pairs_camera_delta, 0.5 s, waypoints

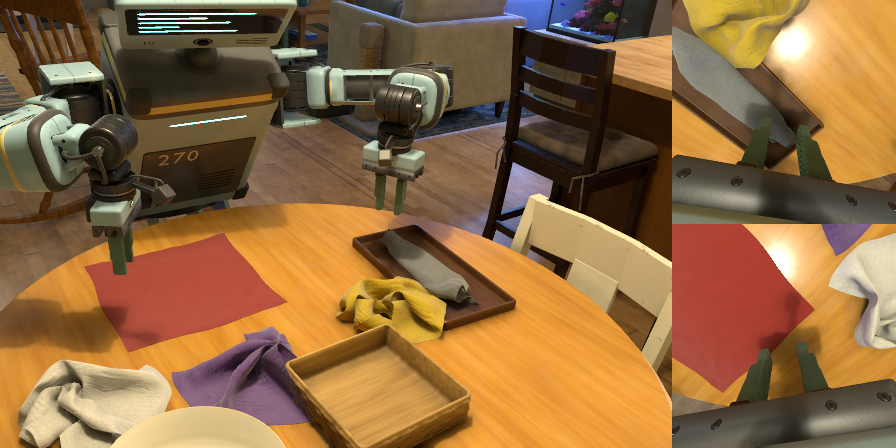R -351 61 1093, -4 89 46, 1 46 -89, 30. L 106 -36 1320, -4 89 46, -87 -26 43, 30. Base. Camera 717, 5 -88 -47

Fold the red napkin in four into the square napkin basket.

R: position x=+4 y=+2 z=-1 rotation rx=+0.1 ry=-0.1 rz=+0.2 grip=-1 | L: position x=+3 y=+3 z=+0 rotation rx=+0.2 ry=-0.7 rz=-0.1 | base forward=-1 left=-26 turn_left=+0.0
